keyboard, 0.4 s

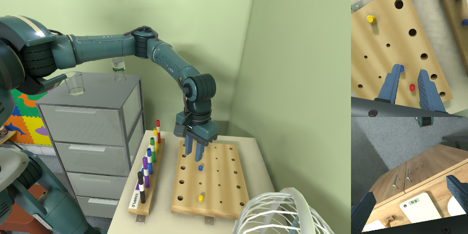R -314 171 -75, 0 100 0, 38 0 92, 110. L 59 406 435, -1 100 -1, -70 0 71, 28. Base. Camera 483, 1 54 84, 100 -2 0

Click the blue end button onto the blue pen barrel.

L> d21 f34 w8
